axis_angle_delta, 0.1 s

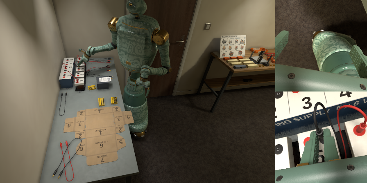R 286 -530 129, 48 -51 -71, -73 -68 -1, 10. L 283 237 121, 19 0 -98, 0 -100 1, 110. Base. Camera 1256 755 1036, -67 -38 -64, -53 84 6

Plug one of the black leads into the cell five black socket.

right position: 0.0 0.0 -0.4; rotation: 0.87 0.49 0.00 3.4; gripper: 0.0
left position: 0.0 0.0 0.0
base: 0.0 0.0 0.0
